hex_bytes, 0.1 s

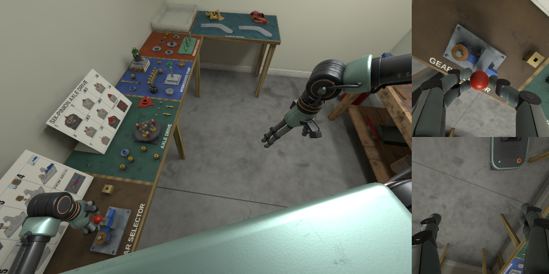R 275 487 324, 0 100 0, -97 0 -25, 126, tips 0 -75 146, 12 74 147, -12 74 147. L -423 727 103, 0 100 0, -35 0 94, 26, tips 0 22 145, 12 -21 146, -12 -22 146. Base. Camera 884, 0 83 56, 100 0 0

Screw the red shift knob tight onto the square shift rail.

8008008008008008000008008008008008008008008008008097FD7FC802800584BF9800800800800800800800800800800800800
